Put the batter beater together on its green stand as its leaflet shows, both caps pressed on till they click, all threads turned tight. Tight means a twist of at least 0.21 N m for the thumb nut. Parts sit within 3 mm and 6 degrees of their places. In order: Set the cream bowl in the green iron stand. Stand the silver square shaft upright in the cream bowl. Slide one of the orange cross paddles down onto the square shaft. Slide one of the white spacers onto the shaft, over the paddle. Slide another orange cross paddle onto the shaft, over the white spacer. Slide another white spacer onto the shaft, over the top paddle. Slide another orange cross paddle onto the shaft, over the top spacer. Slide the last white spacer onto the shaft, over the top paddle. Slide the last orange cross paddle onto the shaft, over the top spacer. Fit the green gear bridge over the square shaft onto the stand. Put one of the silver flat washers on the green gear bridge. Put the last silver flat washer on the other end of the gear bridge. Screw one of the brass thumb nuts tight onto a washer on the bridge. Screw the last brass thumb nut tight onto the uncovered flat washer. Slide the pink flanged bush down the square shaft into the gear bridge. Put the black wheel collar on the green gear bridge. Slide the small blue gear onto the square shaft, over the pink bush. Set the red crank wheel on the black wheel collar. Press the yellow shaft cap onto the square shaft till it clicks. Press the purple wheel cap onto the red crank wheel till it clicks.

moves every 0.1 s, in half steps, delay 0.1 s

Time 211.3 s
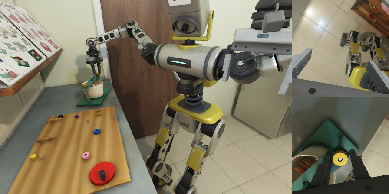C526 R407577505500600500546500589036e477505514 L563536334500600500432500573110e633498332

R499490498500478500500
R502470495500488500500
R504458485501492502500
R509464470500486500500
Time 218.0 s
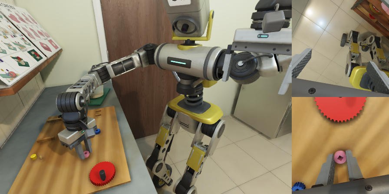C526 R440602346500600500453500412023e440551419 L563536334500600500432500573110e633498332

R484466568500506500500
R479470590500508500500
R476476603502508499500
R475478605502508499500
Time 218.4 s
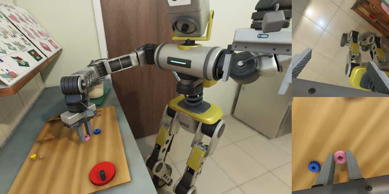C526 R436595364499600499449499414023e433549436 L563536334500600501432500573110e633498332

R475478605502508499500
R476476607501508497500
R476474607501508497500
R475472605500508500500
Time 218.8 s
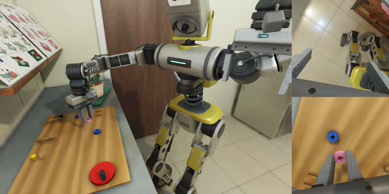C526 R431590387500600499444500417023e431546459 L563536334500600501432499573110e633498332

R476470603500510500500
R476468603502510499500
R476468603502508499500
R476466603500508500500
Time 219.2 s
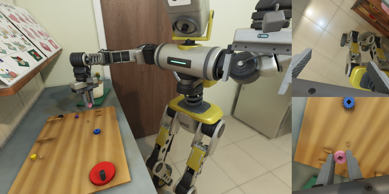C526 R426583409500600499438500421023e436541480 L563536334500600501432499573110e633498332

R476464603502508499500
R473462602502508499500
R473462602500508500500
R473464602500508500500
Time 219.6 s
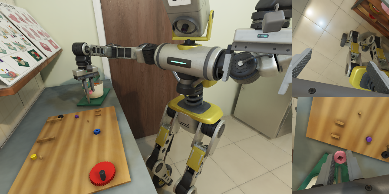C526 R420576431500600499434500425023e446536497 L563536334500600501432500573110e633498332

R473464602500510500500
R470466601502510499500
R470466601503508501500
R469470602501508502500
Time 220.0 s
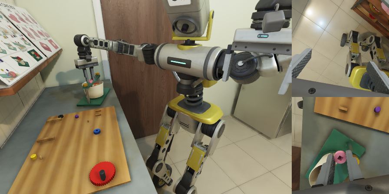C526 R414568453500600500429500430023e457531509 L563536334500600501432500573110e633498332

R469476602500508500500
R471486592502508499500
R475498577502506499500e523500516
R482512552
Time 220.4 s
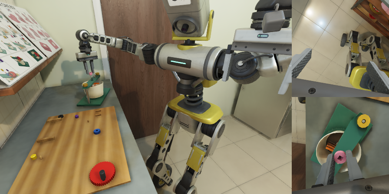C526 R408565474501600499425500434023e464529514 L563536334500600500432500573110e633498332

R488522532501502502500
R495518513
hold
hold
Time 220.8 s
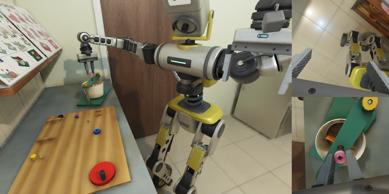C526 R407568477500600500425500434023e466529515 L563536334500600500432500573110e633498332

R500500500
hold
R500502500
R498506501500498500500
R498512501
R500514500
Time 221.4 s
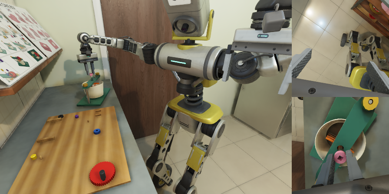C526 R407569477500600500425500434023e466529515 L563536334500600500432500573110e633498332

hold
R500502500
hold
hold
R500512500
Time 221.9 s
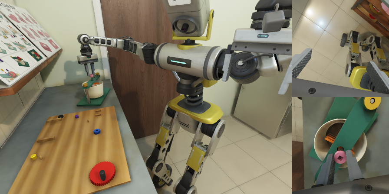C526 R407570477500600500425500434023e466529515 L563536334500600500432500573110e633498332

R500522500
R500528500
R500530500
R500528500
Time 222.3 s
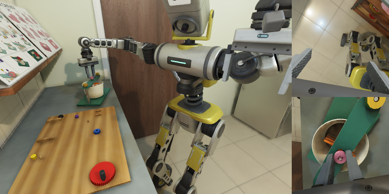C526 R407576477500600500425500434023e467528516 L563536334500600500432500573110e633498332

R500522500
hold
hold
hold
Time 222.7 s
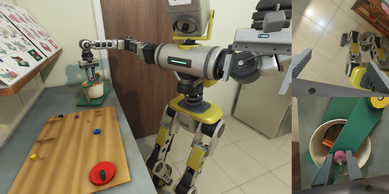C526 R407578477499600500425499434023e467528516 L563536334500600500432500573110e633498332

R501508502499500498510
R501508502499500498509
hold
hold
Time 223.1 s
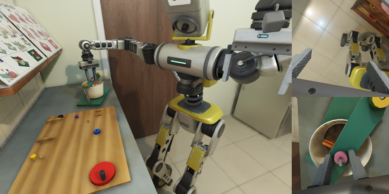C526 R407579477500600500425500434032e468528516 L563536334500600500432500573110e633498332

R498494501
R497480499
R499476498500500500482
hold
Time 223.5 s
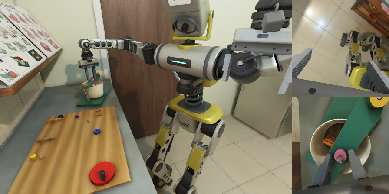C526 R406576477500600500425500434014e467528516 L563536334500600500432500573110e633498332

R500496500
hold
R500504500
R500512500
R500518500
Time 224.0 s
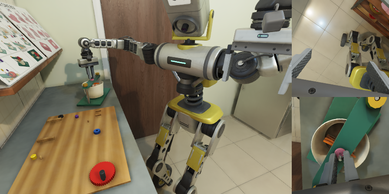C526 R406576477500600500425500434014e467528516 L563536334500600500432500573110e633498332

R500522500
R500530500
R500534500
R500536500
